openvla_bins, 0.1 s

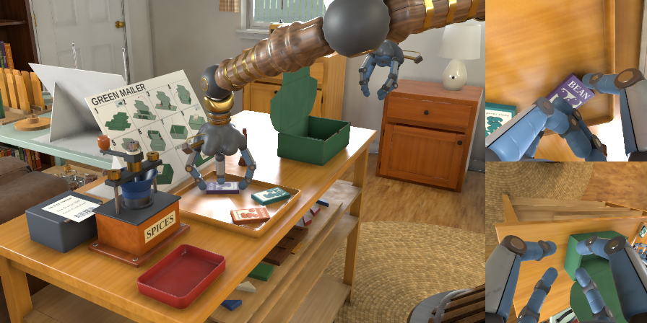R 458 -245 1616, -32 95 -4, -86 -31 -41, 50, tips 0 -35 179, 35 0 179, 0 35 179, -34 0 178. L -56 59 1233, 1 88 47, -100 2 -2, 84, tips 0 49 179, -25 0 113, 0 -55 180, 14 0 153. Base. Camera 537, 0 -93 -37

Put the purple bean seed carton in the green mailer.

128 128 128 128 128 128 65 128 128 128 128 128 128 128 128 128 128 128 128 128 128 128 128 128 128 89 128 126 127 128 128 128 128 128 128 128 128 128 128 128 128
